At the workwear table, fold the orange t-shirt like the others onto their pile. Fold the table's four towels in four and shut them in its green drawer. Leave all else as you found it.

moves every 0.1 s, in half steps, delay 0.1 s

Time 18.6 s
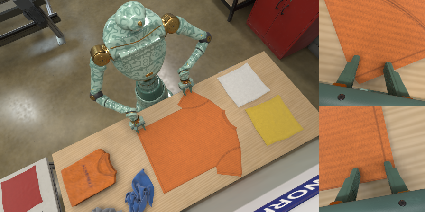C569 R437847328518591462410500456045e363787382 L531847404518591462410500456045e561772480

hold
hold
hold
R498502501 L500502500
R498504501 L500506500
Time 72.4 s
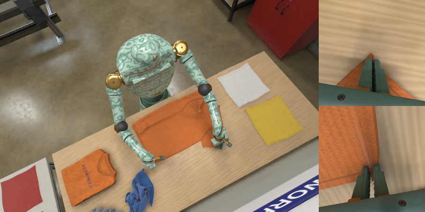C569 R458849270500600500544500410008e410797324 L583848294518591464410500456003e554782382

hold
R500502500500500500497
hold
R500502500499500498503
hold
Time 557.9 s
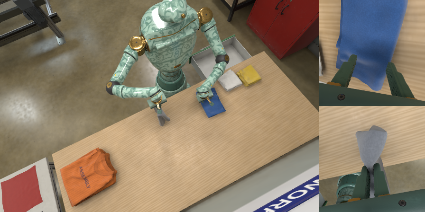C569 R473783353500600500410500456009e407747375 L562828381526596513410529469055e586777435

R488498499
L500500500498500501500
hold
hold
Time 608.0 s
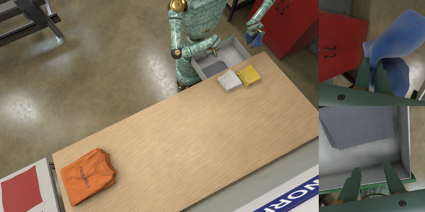C569 R581834487503599513410508457041e510783460 L687829532556579527429562466009e695757572

hold
hold
hold
hold
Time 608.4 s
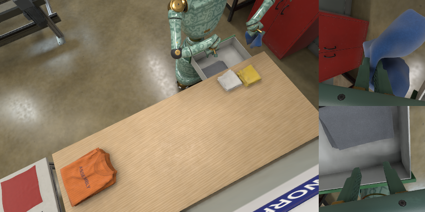C569 R581834487503599513410508457041e510783460 L687829532556579527429562466009e695757572

hold
hold
hold
hold
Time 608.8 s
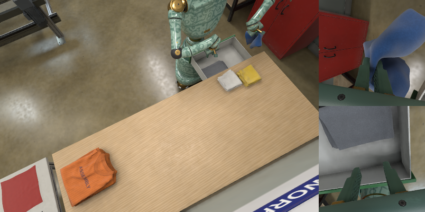C569 R581834487503599513410508457041e510783460 L687829532556579527429562466009e695757572

hold
hold
hold
hold
hold
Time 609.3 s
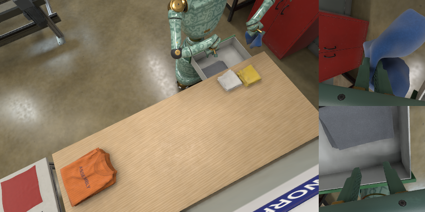C569 R581834487503599513410508457041e510783460 L687829532556579527429562466009e695757572

hold
hold
hold
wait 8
R485490487496492497500 L497474499495500509500
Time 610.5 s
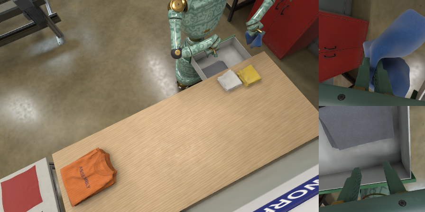C569 R581834487503599513410508457041e510783460 L687829532556579527429562466009e695757572

R470480475494486496500 L496448497493500517500
R463476469494484496500e459484493 L495438498490498520500
R464476466492482497500e460486495 L495440498490498520500
R464476466492482497500 L496440495490500520500
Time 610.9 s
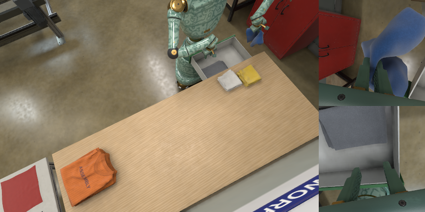C569 R574830481505600508416509446041e502780459 L686817532544587521421549462009e696750581

R465476468492484497500 L496440495492500520500
R465478468492484497500 L494440496492500520500
R466478467493484499500 L493442495490502520500
R471482472496482500500 L484458485493512519500
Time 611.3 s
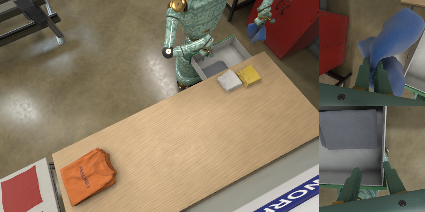C569 R567825474506600503424507436041e492775458 L685804531531594514415533460009e696743589

R475486476496482502500 L472478474499522516500
R476490478499482503500 L465486468500528513500
R476490478499480503500 L464486466500530513500
R476490478497480504500 L465486468500530513500
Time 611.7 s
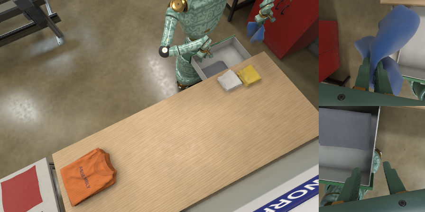C569 R561822469505600503434505425041e487772457 L678800524522597508406524477009e697743585

R477490480497480504500 L465488468499530512500
R479490479499480503500 L465488468499530512500
R479490479499480503500 L465486468500530513500
R476490478498482501500 L463486469500530513500
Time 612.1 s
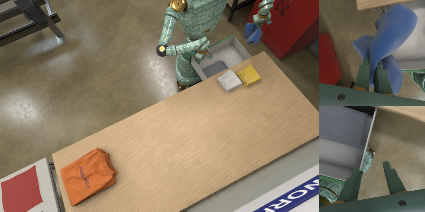C569 R557820464503600502446503416041e483769458 L671798517515599504401515498009e697743579

R477490480498482501500 L463486469499530512500
R477490480497480504500 L463486469499530512500
R476490478497480504500 L466486470500530513500
R476490478499482503500 L466486470500530513500
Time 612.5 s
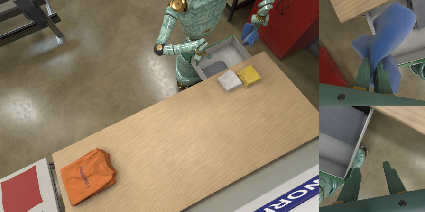C569 R552818459501600501459501409041e479766458 L663795510506600501402506520009e697744572

R479490479499482503500 L461486470499530512500
R481490480498482501500e486498507 L454490464499530507500
R485492483498482501500 L448494461500530504500
R485492483500484500500 L444498458501530502500
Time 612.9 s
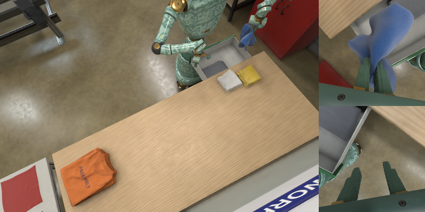C569 R548816455500600500472500404041e475765460 L653793503501600500409500541009e695745561

R485492483500484500500 L444498458500530500500
R486492485500484500500 L444496458498530501500
R486492485500484500500 L444496458498530501500
R487492482500484500500 L444498458498530501500
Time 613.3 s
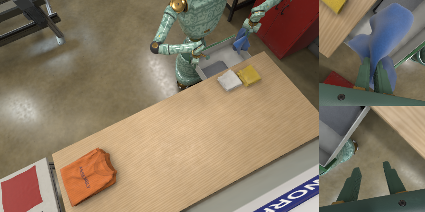C569 R545815451500600500484500401041e473764460 L641792493500600501420500560009e690746546

R487494482500484500500 L444498458500530500500
R486494485498484501500 L444498458500530500500e465512441
R486492485498484501500 L444496458498530501500e459516442
R485492483500484500500 L442496459498532501500
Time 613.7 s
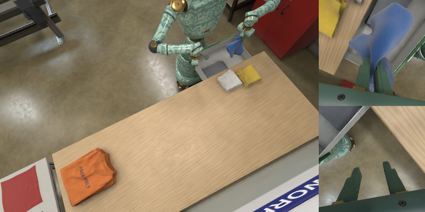C569 R542813447500600500496500400041e471762461 L629792484500600501435500576009e682748532

R486494485500484500500 L445496460497532499500
R486494485500484500500 L444498458499530498500
R488492484500484500500 L448498461500528500500
R491494491 L466498476498518501500
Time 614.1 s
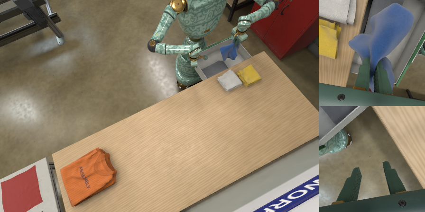C569 R539812443500600500509500400041e469761462 L617792475501600501454500589009e671749520

hold
R501498502 L501498502
hold
R500500500
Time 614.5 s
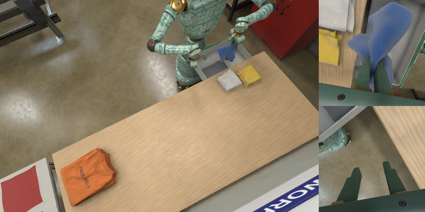C569 R539812443500600500510500400041e469761462 L615792474500600500456500590009e670749520

L500498500500502500500
B500499500
B500495500
B500489500
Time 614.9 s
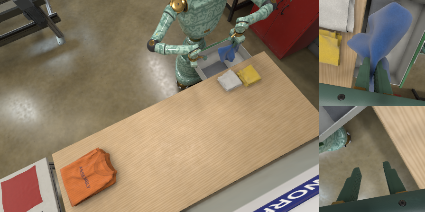C569 R538812443500600500510500400041e468761462 L615792474500600500456500590009e670749519

B499482500
B499476500
B499470500
B499465499
